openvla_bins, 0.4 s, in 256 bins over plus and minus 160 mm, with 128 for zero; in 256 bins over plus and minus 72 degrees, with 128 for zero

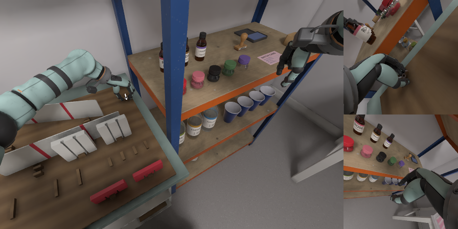R 260 -89 362, 0 65 76, 18 -75 64, 18, tips 13 18 105, 13 61 105, 6 36 62. L -193 -72 651, 0 65 76, -92 31 -26, 18, tips 13 -23 105, 20 -54 105, 6 -54 105. Base. Head 0 40. Camera 469, 0 -65 -76

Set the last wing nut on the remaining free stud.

128 128 128 128 128 128 58 128 128 128 128 128 128 128 128 128 128 128 128 128 128 128 0 128 125 128 128 133 128 128 133 128 128 128 128 128 128
